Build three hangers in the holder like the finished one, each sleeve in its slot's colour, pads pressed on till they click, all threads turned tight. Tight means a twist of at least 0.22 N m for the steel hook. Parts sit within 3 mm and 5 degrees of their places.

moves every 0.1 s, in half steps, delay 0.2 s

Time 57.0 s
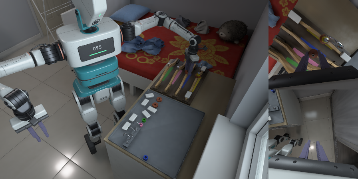C545 R391695359500600500424500436026e328635400 L596731519500600500524500403039e542647569

L500500500
hold
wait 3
L499478499
L493458493e493506507
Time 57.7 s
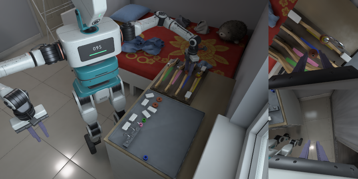C545 R391695359500600500424500436026e328635400 L596731519500600500524500403050e542647569

L481458477500498500500e496506504
L467468457499496501500e503500497
L458486433499494501500e516498482
L452502416500494500500e526496472
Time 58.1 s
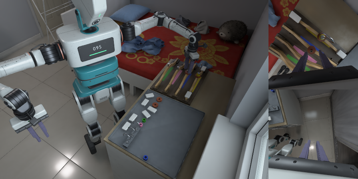C545 R391695359500600500424500436026e328635400 L593723516501600500525500403050e541648570

L450514410500494500500e532492464
L448520411501494501500
L445522414499494501500
L439526417499494501500
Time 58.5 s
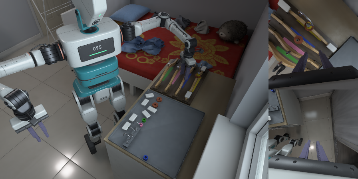C545 R391695359500600500424500436026e328635399 L581725495500600500530500405050e549646562

L434530425499492501500
L426532432500492500500
L421532440500494500500
L416532447499494501500
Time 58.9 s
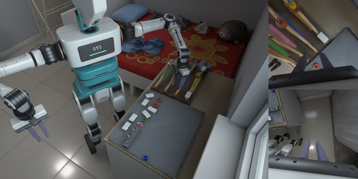C545 R391695359500600500424500436026e328635399 L567731478500600501535500406050e556645550

L412532451499494501500e524500444
L410532456499494501500e521498435
L413532456497492500500
L416534456500492500500
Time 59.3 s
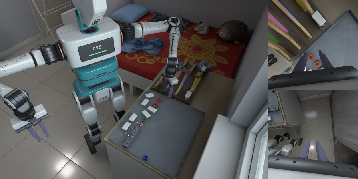C545 R391695359500600500424500436026e328635399 L547738467500600500539500408050e561645536

L432528460
L453520468499496501500
L476512481
hold
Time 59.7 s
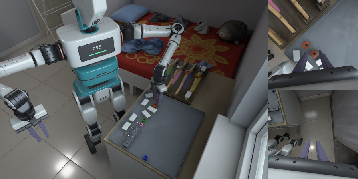C545 R391695359500600500424500436026e328635399 L532745458501600500543500410050e564648520

hold
hold
hold
L501514501
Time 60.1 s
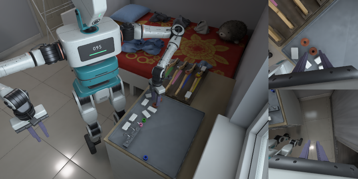C545 R391695359500600500424500436026e328635400 L531745457500600500544500410050e564649519

L501530501
L500534500
L501528499e500502486
L501518499e500498489
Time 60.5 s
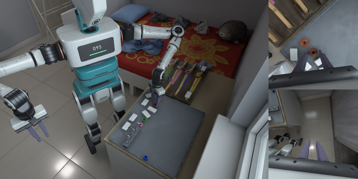C545 R391695359500600500424500436026e328635400 L532750457500600500544500410050e563651517

L501506499e499504496
hold
hold
L500500500
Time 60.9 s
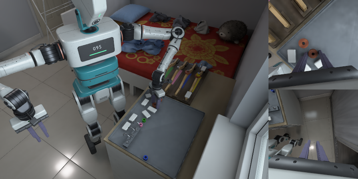C545 R391695359500600500424500436026e328635400 L532753457500600500544500410050e563651516

L500500500500500500460
L500500500500500500460
L500500500500500500460
hold
L500500500500500500490
L500500500500500500490
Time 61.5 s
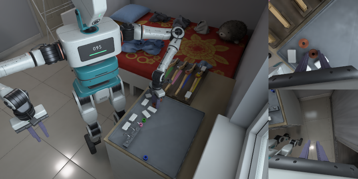C545 R391695359500600500424500436026e328635400 L532753457500600500544500410040e563651516

L500500500500500500490
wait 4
L512486513
L528472526
L554464534
L580464537
L594468534
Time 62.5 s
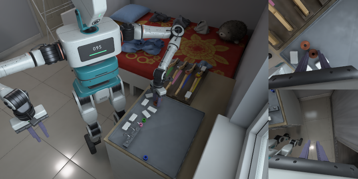C545 R391695359500600500424500436026e328635400 L536749461500600499543499410040e563648526

L596470530
L597470532
L594470537
L585470551
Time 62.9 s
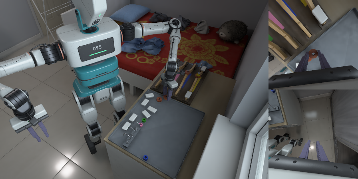C545 R391695359500600500424500436026e328635400 L557741469500600499544500410040e560646540

L574468565
L551468582
L528470593
L506472596e443510582
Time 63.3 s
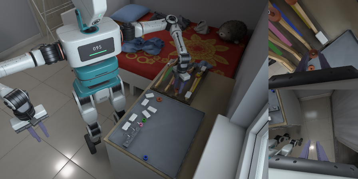C545 R391695359500600500424500436026e328635400 L573735479500600499544499410040e556645549

L494474600e436518581
L484476602
L481478601
L485478592
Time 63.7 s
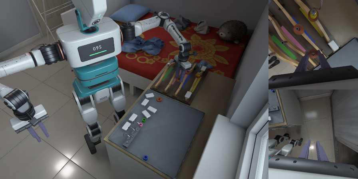C545 R391695359500600500424500436026e328635400 L575728503500600499543499410040e539648572

L493480576e441504543
L500486558e460508525
L506490541
L507492527
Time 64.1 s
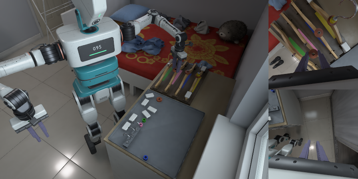C545 R391695359500600500424500436026e328635400 L572723522500600499543499410040e525649582

L505494517
hold
hold
hold
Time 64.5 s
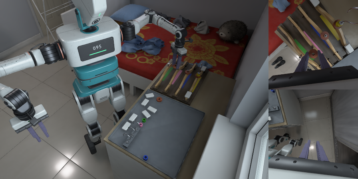C545 R391695359500600500424500436026e328634400 L573721527500600499543500410040e523649583

L511502503
L522504509
L525506512
L524506510
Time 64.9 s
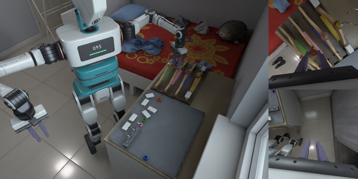C545 R391695359500600500424500436026e328634400 L575722528500600500543500410040e524649583

L514508506501500499500
L506510503
L501510501
L500510500
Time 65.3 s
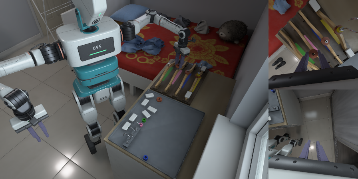C545 R391695359500600500424500436026e328634400 L579723530500600500543500410040e526648582

hold
hold
L500500500
hold
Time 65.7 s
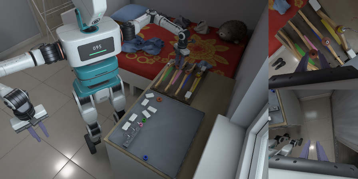C545 R391695359500600500424500436026e328634400 L579725530500600500543500410040e526648582

L500502500
L500510500
L500520500e501510499
L500524500
L500520500500500500510
L500512500
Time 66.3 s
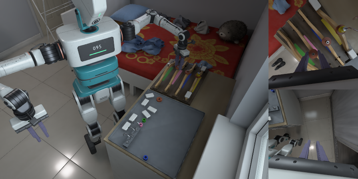C545 R391695359500600500424500436026e328635400 L579728530500600500543500410040e526649582

L500506500
hold
hold
hold
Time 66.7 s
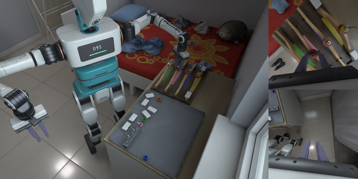C545 R391695359500600500424500436026e328635400 L579731530500600500543500410041e526649582

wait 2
L499480499
L497460494
L489458480
L481468463
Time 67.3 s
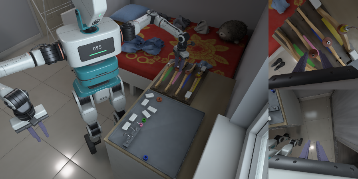C545 R391695359500600500424500436026e328635400 L579727530500600500544500410050e526649582

L476486437
L472504416e545502468
L471518409e550504463
L469524410
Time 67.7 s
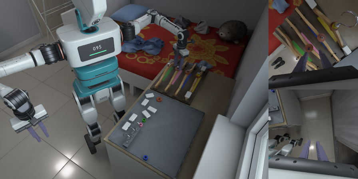C545 R391695359500600500424500436026e328635399 L576722522501600500543500410050e529648580

L464530413
L456534417
L448536423
L442536428
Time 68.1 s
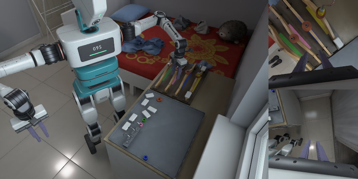C545 R391695359500600500424500436026e328635400 L567728499500600501543501410050e544647567

L435536435
L431538439
L432538441
L435538443
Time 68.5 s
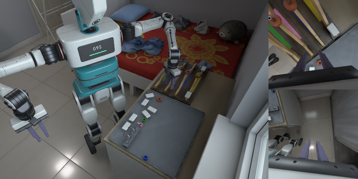C545 R391695359500600500424500436026e328635399 L554736484501600501543501410050e554646552

L449532452499500501500e528502428
L465524464e518500444
L483512480
hold
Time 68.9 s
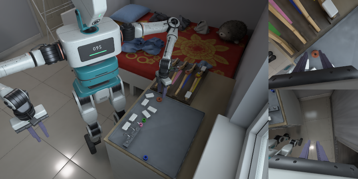C545 R391695359500600500424500436026e328635399 L542744473500600501543501410050e560647539

hold
hold
hold
hold
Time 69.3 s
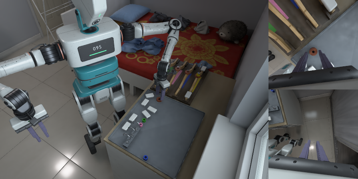C545 R391695359500600500424500436026e328635400 L540745470500600500543500410050e561647536

L499514499
L499530499
L500534500
L500528500
L500518500
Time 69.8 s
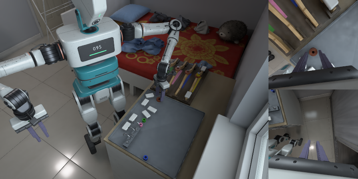C545 R391695359500600500424500436026e328635400 L540749470500600500543500410050e562648533

L500508500
hold
hold
L500500500500500500460
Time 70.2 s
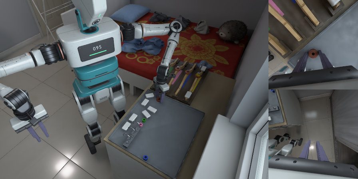C545 R391695359500600500424500436026e328635400 L540753470500600500543500410050e562649532

L500500500500500500460
L500500500500500500460
L500500500500500500460
hold
hold
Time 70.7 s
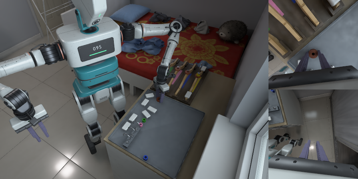C545 R391695359500600500424500436026e328635400 L540753470500600500543500410040e562649532

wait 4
L504480504
L510456513
L516436526
L526426536
L528434537
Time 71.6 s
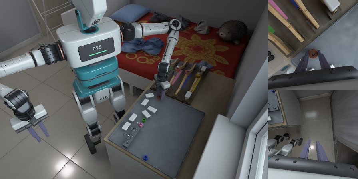C545 R391695359500600500424500436026e328635400 L542744473500600500544500410040e560647540

L522450532
L512472519
hold
hold
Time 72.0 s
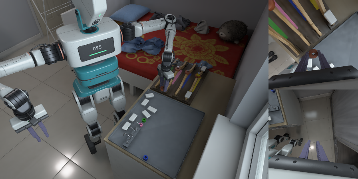C545 R391695359500600500424500436026e328635400 L547733480500600500543500410040e555646552

hold
B500500501
B500500511
B500500528
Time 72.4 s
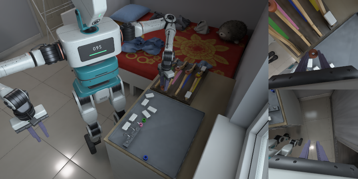C545 R391695359500600500424500435026e328635399 L547733480500600500544500410040e555646552

R503500500 L501500501 B500500544
B500500553
R503500500 B500500552
L499500501 B500500542
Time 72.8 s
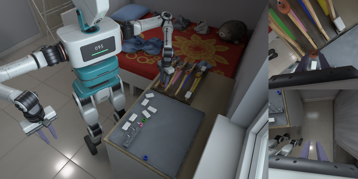C545 R408695355500600500432500427026e341635388 L548733495500600500554500416040e547646567

B500500525
R497500500 L499500499
R496500498 L500500497
L500500497
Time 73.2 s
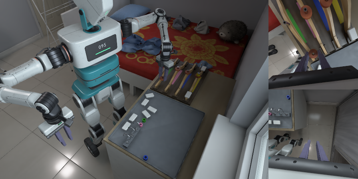C545 R420695354500600500439500421026e351635381 L547733505500600500561500421040e540646577

hold
hold
L507486513
L515472527
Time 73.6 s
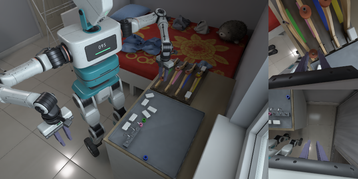C545 R420695354500600500438500421026e350635381 L547733504500600500561500421040e541646576

L533470546
L547472563
L542474579
L528478584
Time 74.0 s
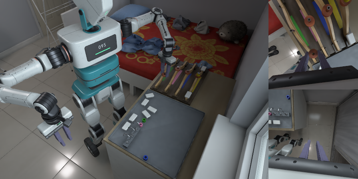C545 R420695354500600500438500421026e350635381 L554726514500600500561500421040e532646585

L510484577e435510545
L499490565e443512536
L498494549
L501494535
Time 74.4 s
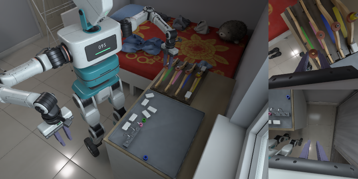C545 R420695354500600500438500421026e350635381 L557723531500600500561500421040e518648595

L501496524
L503498514
hold
hold
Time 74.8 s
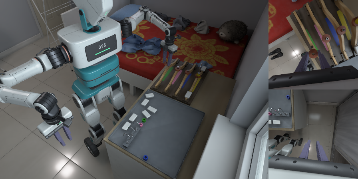C545 R420695354500600500438500421026e350635381 L557722537500600500561500421040e513648597

L500500500
hold
L501500501
L510502507
L518502513
L521506516
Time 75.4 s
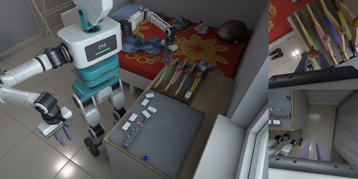C545 R420695354500600500438500421026e350635381 L558722538500600500561500421040e513648597

L520508515
L513510510
L506510503
L500510500
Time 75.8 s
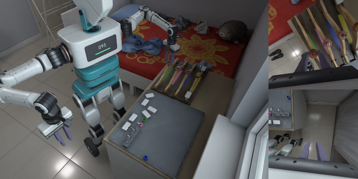C545 R420695354500600500438500421026e350635381 L562723541500600500561500421040e514647597

L500510500
hold
hold
hold
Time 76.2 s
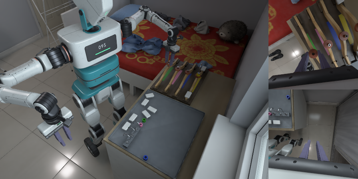C545 R420695354500600500438500421026e350635381 L562725541500600500561500421040e514647597

L500510500
L500520500e500506500
L500524500
L500522500500500500510
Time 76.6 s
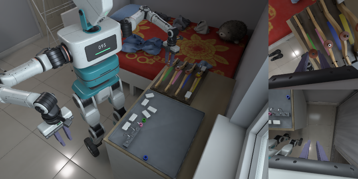C545 R420695354500600500438500421026e350635381 L562728541500600500561500421040e514648597

L500514500
hold
hold
hold
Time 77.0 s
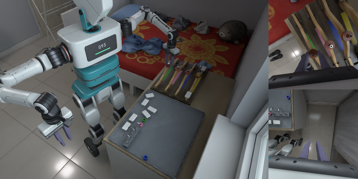C545 R420695354500600500438500421026e350635381 L562731541500600500561500421040e515648597

hold
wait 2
L497480497
L496460490
L488458467
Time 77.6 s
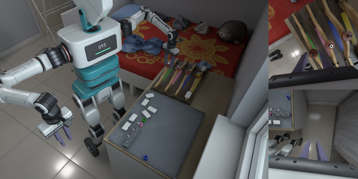C545 R420695354500600500438500421026e350635381 L562729541500600500561500421050e515647597

L481468440
L482482418e553502471
L482496403500500500500
L484506396
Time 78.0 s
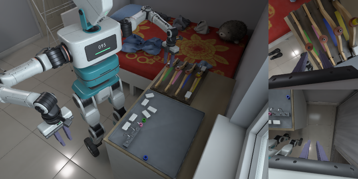C545 R420695354500600500438500421026e350635381 L559722529500600500561500421050e521647593

L484510396500500500483
L484512396
L484516396
L479518398
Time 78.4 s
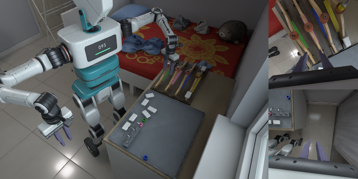C545 R420695354500600500438500421026e350635381 L555724505500600501561501421050e540645577

L475518399e557492406
L470520402497500500500e549494403
L464520404e537498400
L458522407e530502399
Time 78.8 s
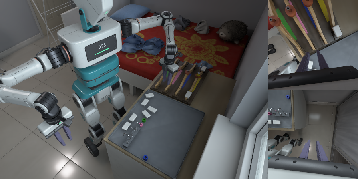C545 R420695354500600500438500421026e350635381 L550728483500600501561500421033e553644556

L452522410
L445522414
L441522415
L438524418
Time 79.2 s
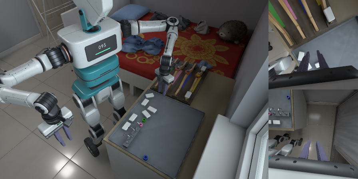C545 R420695354500600500438500421026e350635381 L539733463500600501561500421033e558645532

L437524422e489516402
L435524424e481512399
L434524422
L437524419
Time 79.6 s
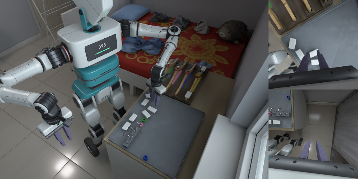C545 R420695354500600500438500421026e350635381 L525738445500600501561500421033e556649509

L444522421
L456520434
L470516448
L485508473
